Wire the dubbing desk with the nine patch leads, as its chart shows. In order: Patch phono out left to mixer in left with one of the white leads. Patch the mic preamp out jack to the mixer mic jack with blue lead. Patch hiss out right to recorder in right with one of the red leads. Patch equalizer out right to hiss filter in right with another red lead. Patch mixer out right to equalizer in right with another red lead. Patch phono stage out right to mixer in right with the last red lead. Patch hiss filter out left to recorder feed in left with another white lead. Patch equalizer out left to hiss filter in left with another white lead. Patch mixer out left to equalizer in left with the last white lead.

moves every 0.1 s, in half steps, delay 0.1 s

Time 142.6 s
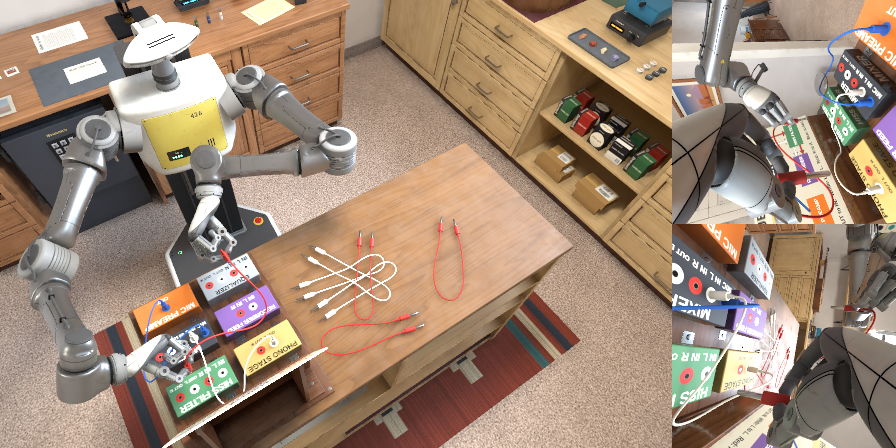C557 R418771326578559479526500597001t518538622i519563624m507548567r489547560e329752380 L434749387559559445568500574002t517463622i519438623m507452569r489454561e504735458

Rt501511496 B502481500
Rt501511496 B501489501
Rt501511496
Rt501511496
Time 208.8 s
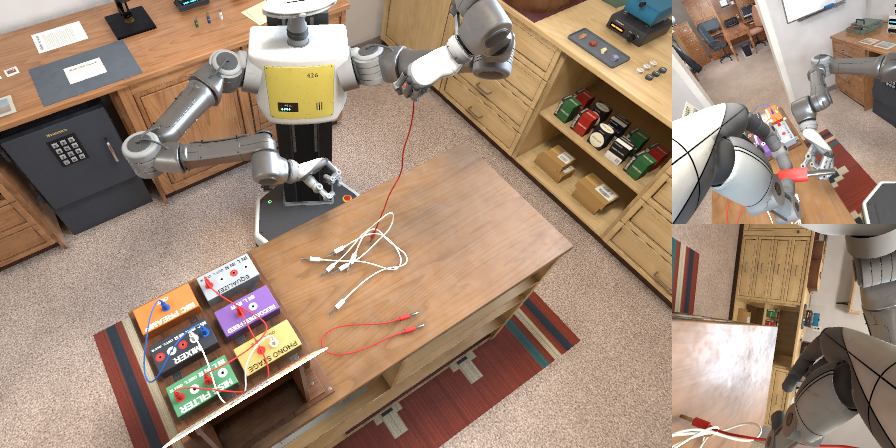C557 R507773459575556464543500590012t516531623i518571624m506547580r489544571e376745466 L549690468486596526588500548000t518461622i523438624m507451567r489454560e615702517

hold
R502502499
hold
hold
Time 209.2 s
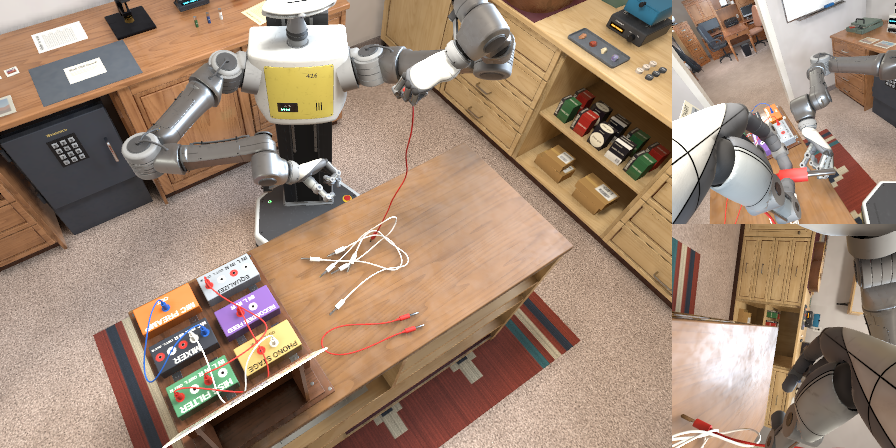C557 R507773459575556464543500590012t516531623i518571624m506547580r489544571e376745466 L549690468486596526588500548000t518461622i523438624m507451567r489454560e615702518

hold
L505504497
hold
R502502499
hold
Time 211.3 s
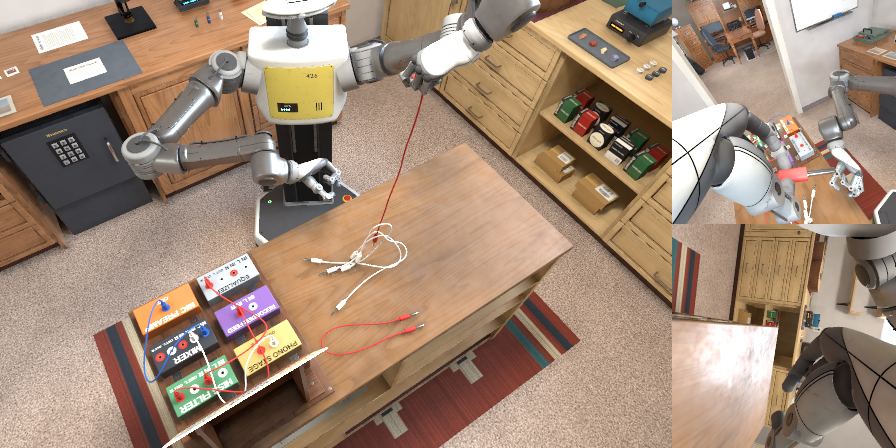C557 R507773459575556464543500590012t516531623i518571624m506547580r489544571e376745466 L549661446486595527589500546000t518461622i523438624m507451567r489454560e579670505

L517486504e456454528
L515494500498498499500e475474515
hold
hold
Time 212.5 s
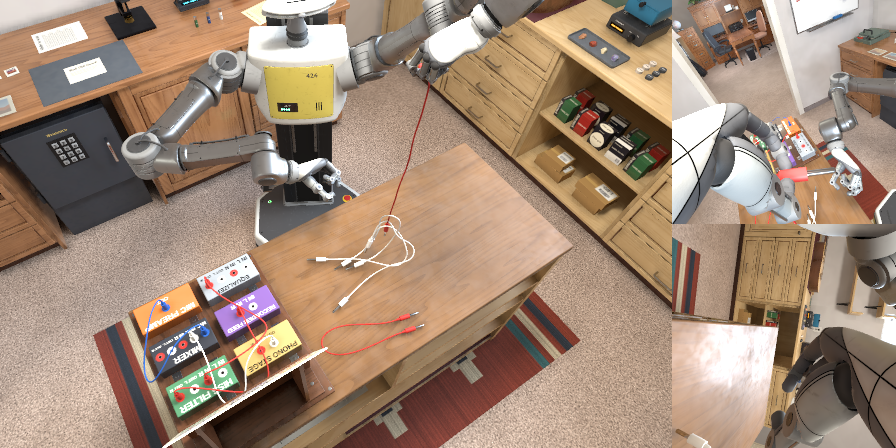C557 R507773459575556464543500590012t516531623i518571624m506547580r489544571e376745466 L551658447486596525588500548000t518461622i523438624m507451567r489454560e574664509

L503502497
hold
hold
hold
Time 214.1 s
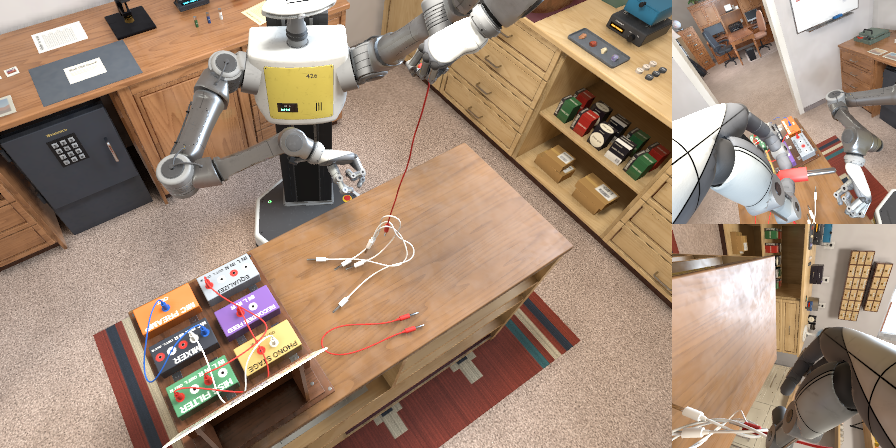C557 R523769458545557431584500554006t517535622i519567624m507547580r489543571e403763459 L551658447486596525588500547000t518461622i523438624m507451567r489454560e574664509

R547496484498538499500
R547496484498538501500
R548496486498536501500
R550496485500536500500
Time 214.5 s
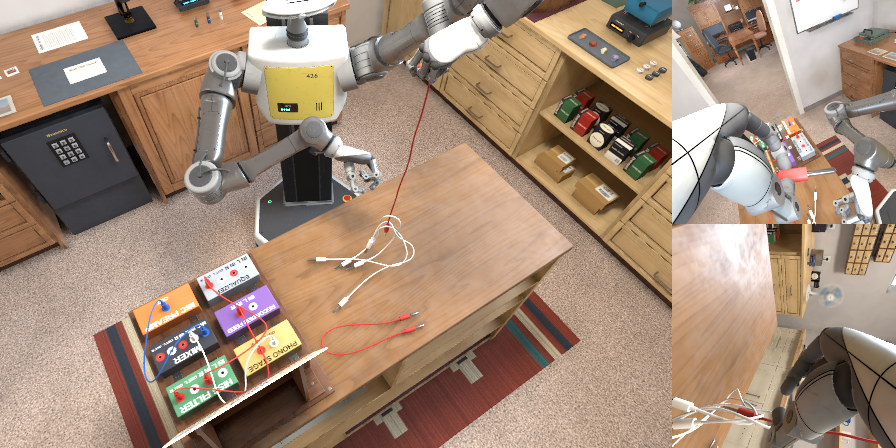C557 R531767455526556421595500531006t517534622i519567624m507547580r489543571e421765458 L551658447486596525588500547000t518461622i523438624m507451567r489454560e574664509

R547496484500536500500
R549496483498536501500
R549496483498536501500
R549496483498536501500
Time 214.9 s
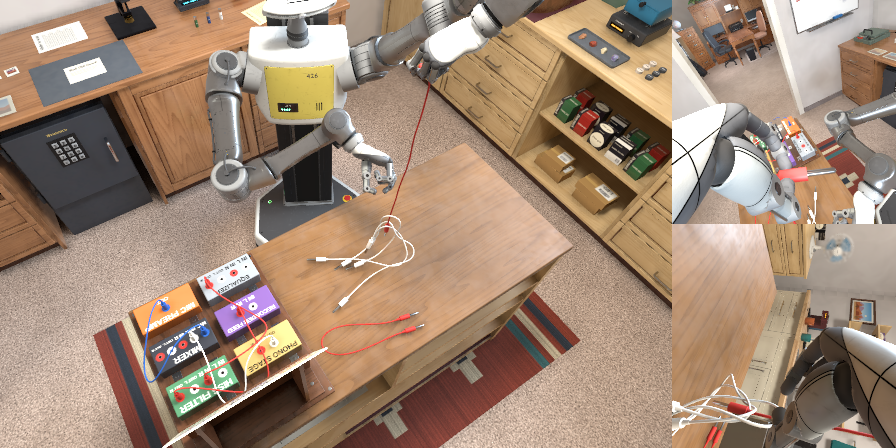C557 R540766451505556417600500506006t517534622i519567624m507547580r489543571e440763459 L551658447486596525588500547000t518461622i523438624m507451567r489454560e574664509

R547496484500536500500
R544500480500534500500
R525512471498526501500
R504528460498518501500
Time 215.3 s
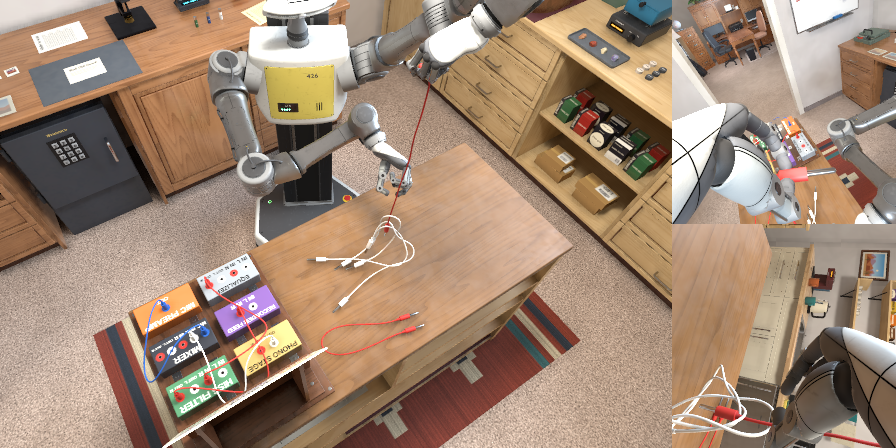C557 R548765448485556419598500482006t517534622i519567624m507547580r489543571e455760463 L551658447486596525588500547000t518461622i523438624m507451567r489454560e573664509

R489536451500514500500
R487536452500512500500
R491532459500508500500
R496526470
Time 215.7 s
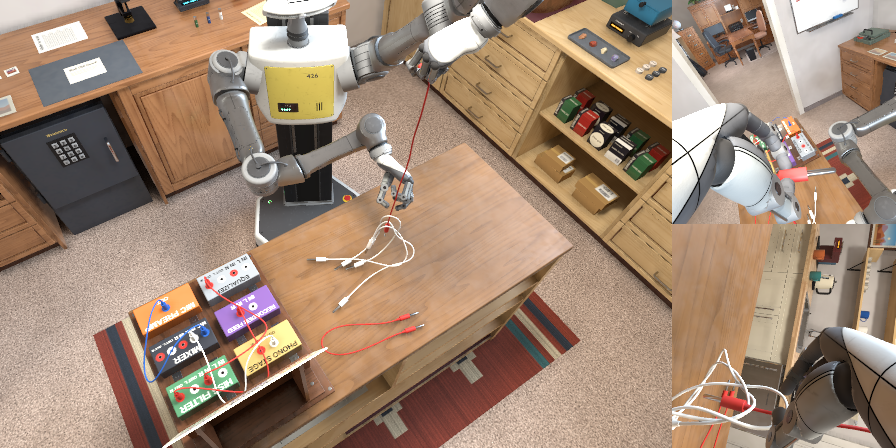C557 R545771439477556420596500472006t517534622i519567624m507547580r489543571e453763463 L551658447486596525588500547000t518461622i523438624m507451567r489454560e573664508

R498522476
R496522476
R495522481
R497522488
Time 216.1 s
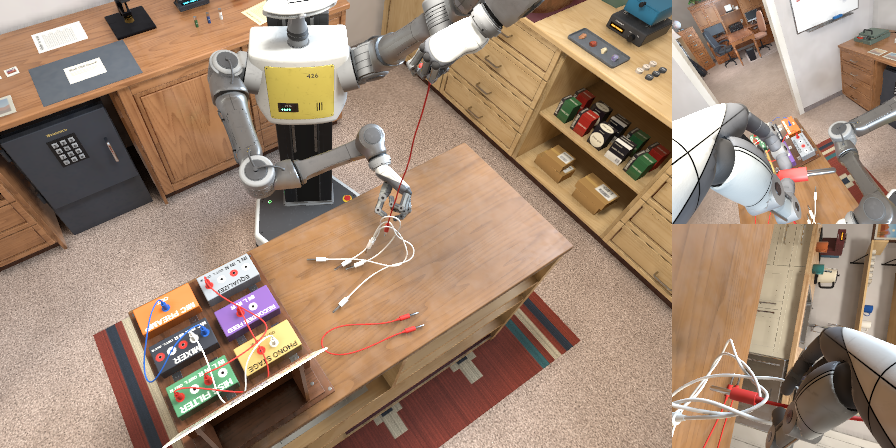C557 R544775434476556421596500471006t517534622i519567624m507547580r489543571e450765463 L551658447486596525588500548000t518461622i523438624m507451567r489454560e574664509

R500522492
R500524494
R501522496
R501522496
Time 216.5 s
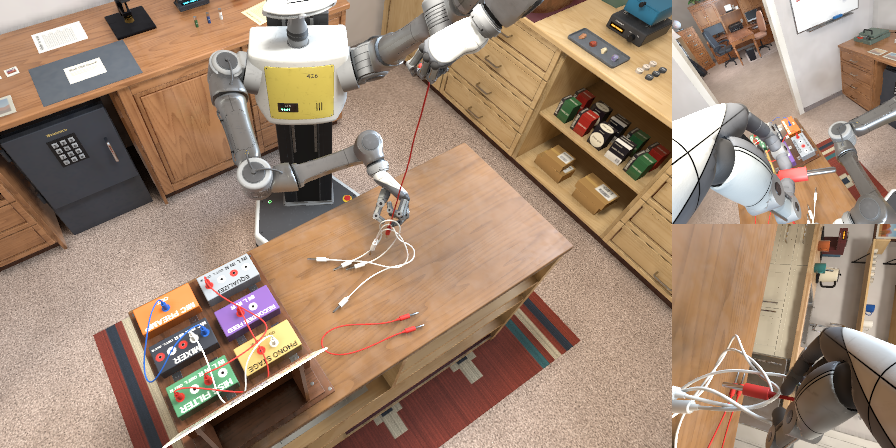C557 R543779433476556421596500471006t517534622i519567624m507547580r489543571e449767463 L551658447486596525588500548000t518461622i523438624m507451567r489454560e574664509

R501522498e491502498
R501522498 Lt505483493i499517490
R503520497
R503522497
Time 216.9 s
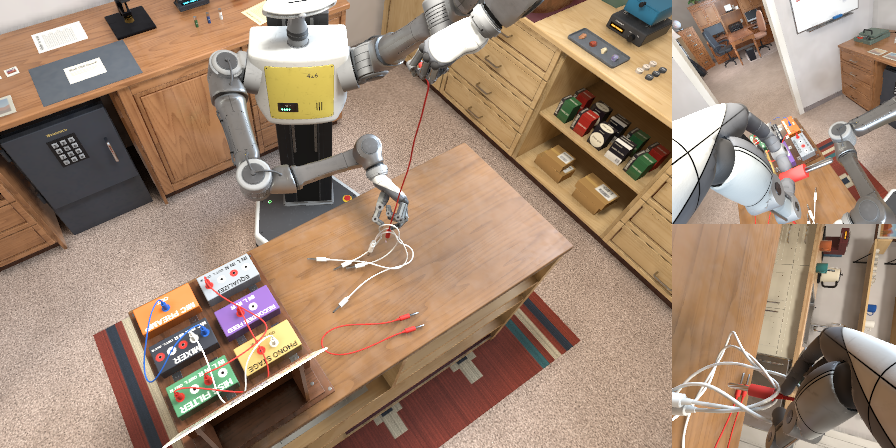C557 R543782433476556420596500471006t517534622i519567624m507547580r489543571e448769463 L551658447486596525588500547000t518461622i520438623m507451567r489454560e574664509

R503522497 Lt505482492i503515492
R501522498
hold
R501508498
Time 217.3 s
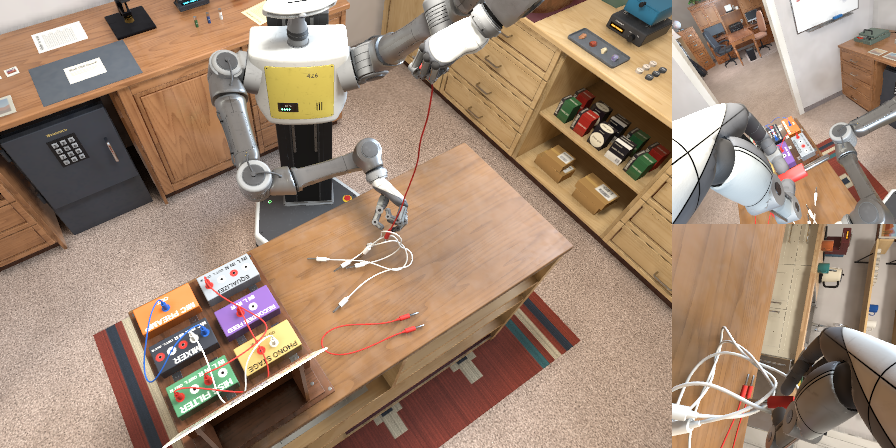C557 R543786433476556421596500471006t517534622i519567624m507547580r489543571e448771464 L551658447486596525588500548000t518461623i519438623m507451567r489454560e574664509

hold
hold
hold
hold
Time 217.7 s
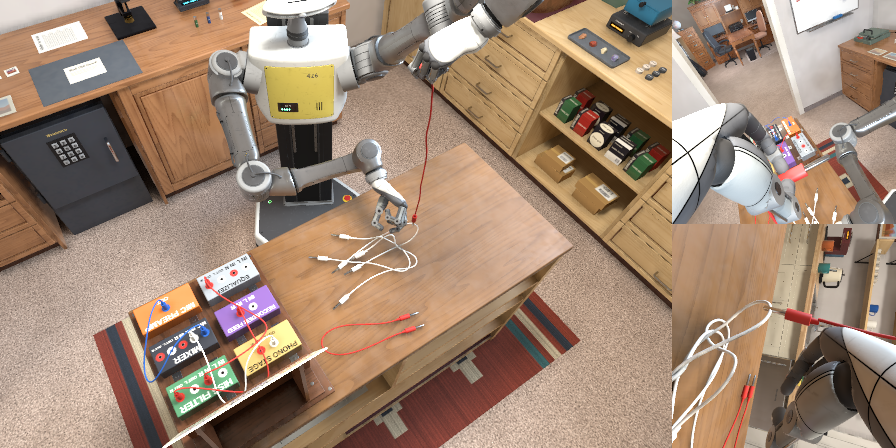C557 R543786433476556421596500471006t517534622i519567624m507547580r489543571e448771464 L551658447486596525588500548000t518461623i519438623m507451567r489454560e574664509

hold
hold
hold
hold
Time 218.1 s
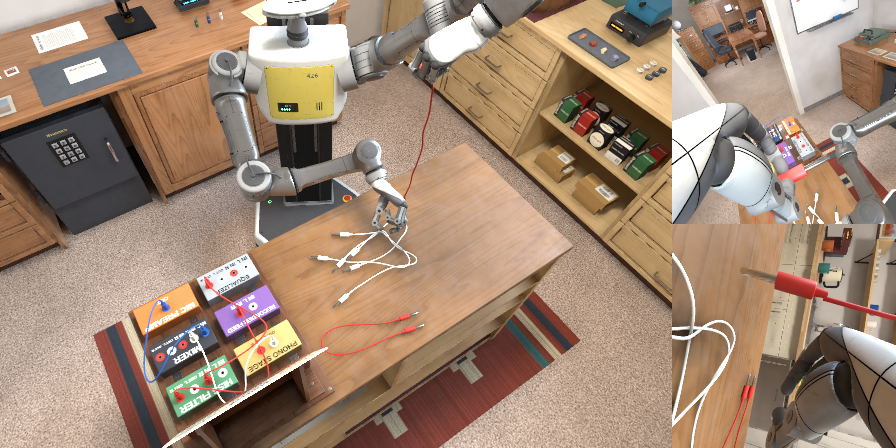C557 R543786433476556421596500471006t517534622i519567624m507547580r489543571e448771464 L551658447486596525588500548000t518461623i519438623m507451567r489454560e574664509

Lt502482492
Lt502482492
Lt502482492
Lt502482492
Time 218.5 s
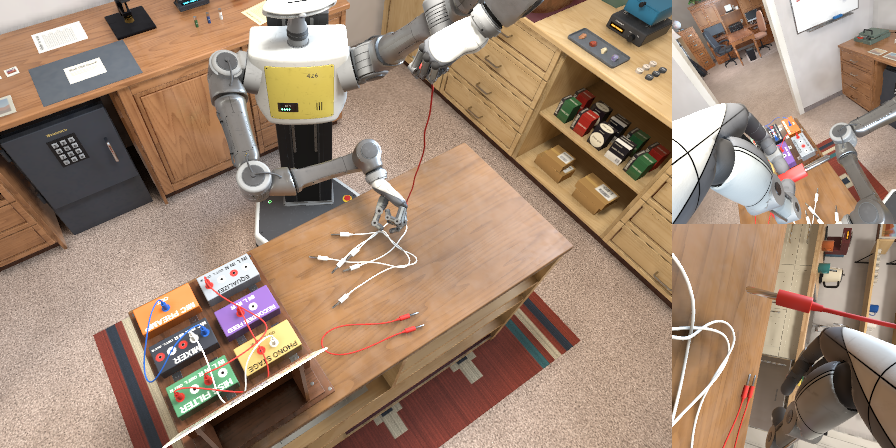C557 R543786433476556421596500471006t517534622i519567624m507547580r489543571e448771464 L551658447486596525588500548000t518461623i519438623m507451567r489454560e574664509

Lt502482492
Lt501482492
Lt501482492
Lt501482492
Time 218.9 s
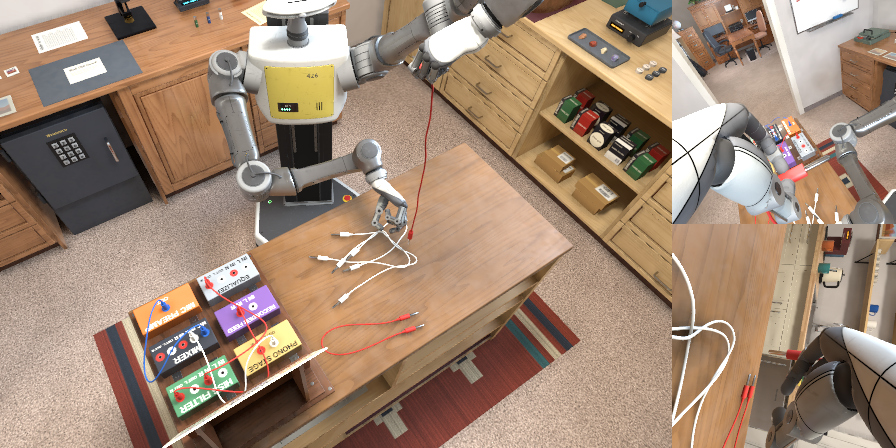C557 R543786433476556421596500471006t517534622i519567624m507547580r489543571e448771464 L551658447486596525588500548000t518461623i519438623m507451567r489454560e574664509

Lt501482492
Lt501482492
Lt501482492
Lt500482492
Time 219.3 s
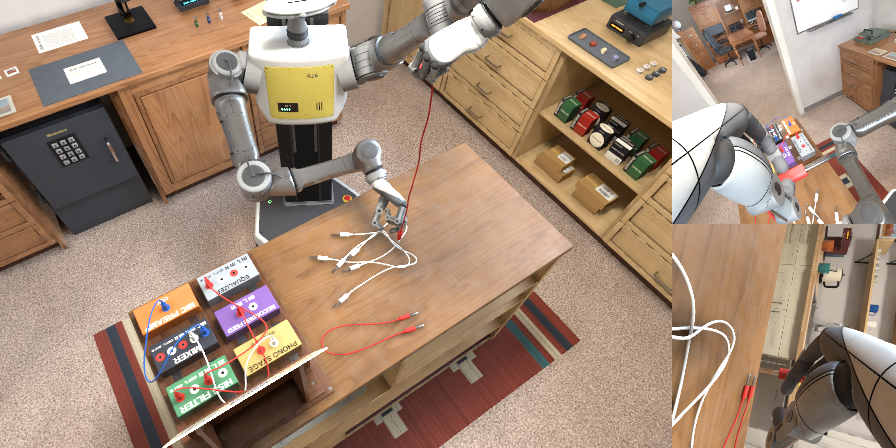C557 R543786433476556421596500471006t517534622i519567624m507547580r489543571e448771464 L551658447486596525588500548000t518461623i519438623m507451567r489454560e574664509

Lt500482492
Lt500482492
Lt500482492
Lt500482492
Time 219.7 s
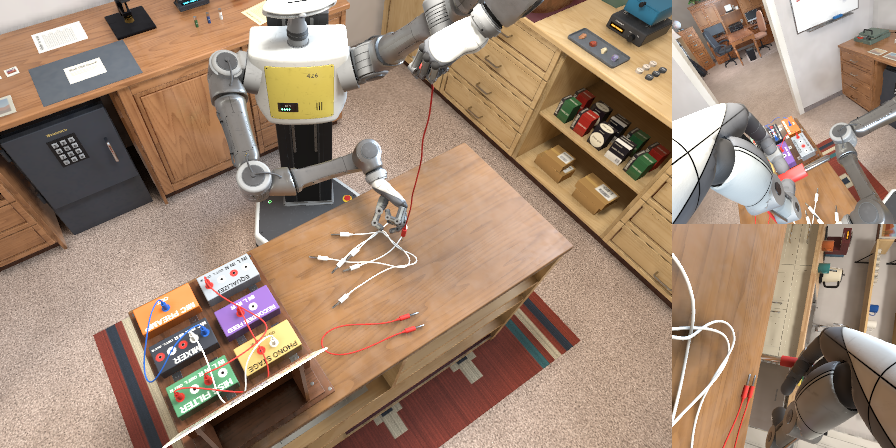C557 R543786433476556421596500471006t517534622i519567624m507547580r489543571e448771464 L551658447486596525588500548000t518461623i519438623m507451567r489454560e574664509

Lt499482492
Lt499482491
Lt499482491
Lt499482491
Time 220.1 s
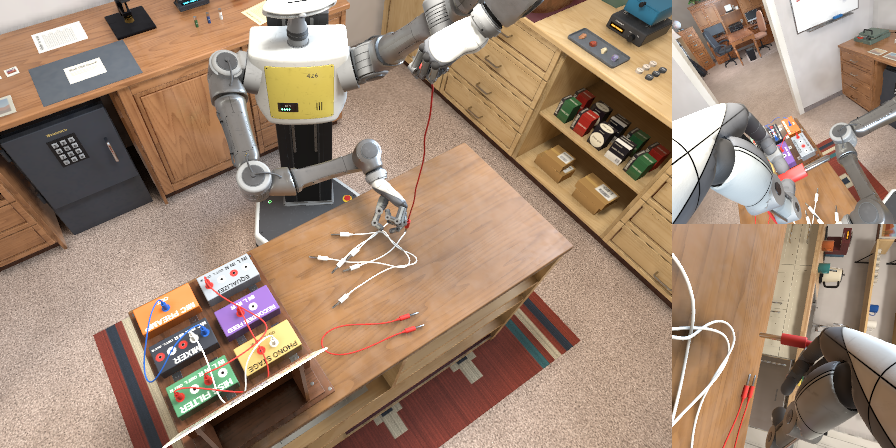C557 R543786433476556421596500471006t517534622i519567624m507547580r489543571e448771464 L551658447486596525588500548000t518461622i519438623m507451567r489454560e574664509

Lt499482492
Lt498482492i503516492
Lt498482492
Lt498482492
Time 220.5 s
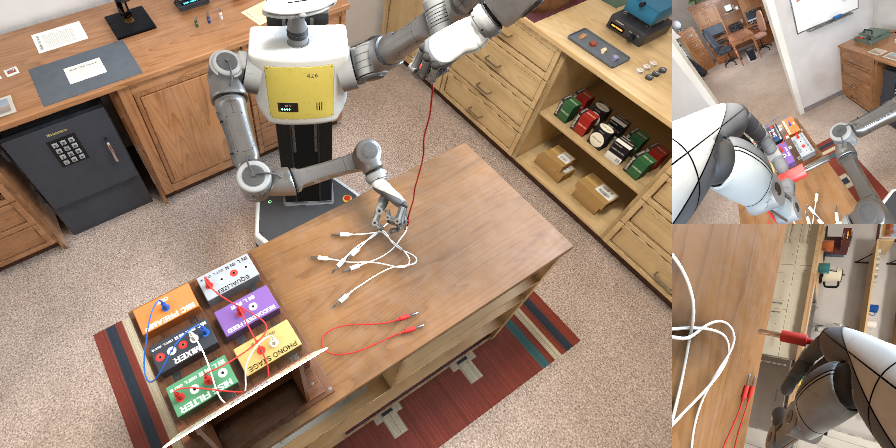C557 R543786433476556421596500471006t517534622i519567624m507547580r489543571e448771464 L551658447486596525588500548000t518461622i519439623m507451567r489454560e574664509

Lt498482492
Lt498482491
Lt498482491
Lt497482491
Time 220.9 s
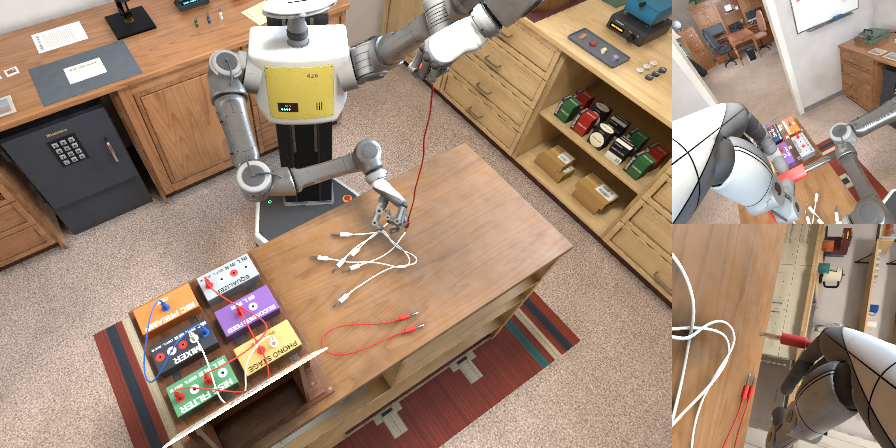C557 R543786433476556421596500471006t517534622i519567624m507547580r489543571e448771464 L551658447486596525588500548000t518461622i519439624m507451567r489454560e574664509

Lt497482491
Lt497482491
Lt497482492
Lt497482492
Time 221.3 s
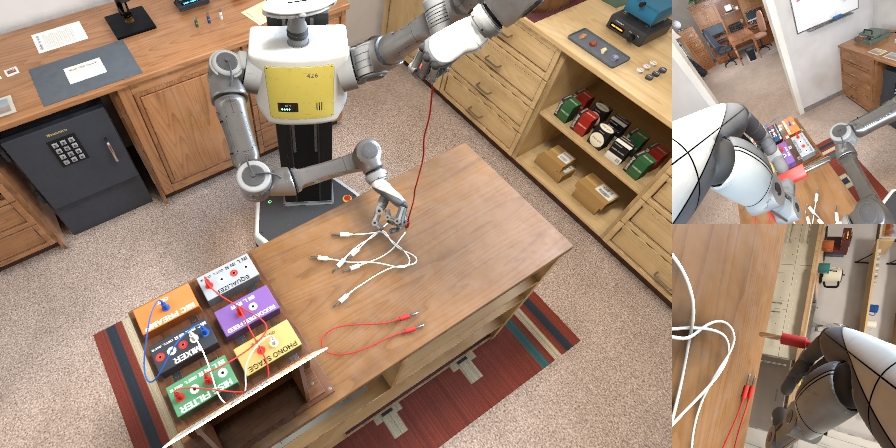C557 R543786433476556421596500471006t517534622i519567624m507547580r489543571e448771464 L551658447486596525588500548000t518461622i519439623m507451567r489454560e574664509

R505502505t500498500i500502500 Lt496482491
R511494528500496500500t499496500i499504500 Lt496482491
R518488555500488500500 Lt496482491
R522482569500478500500 Lt496481491
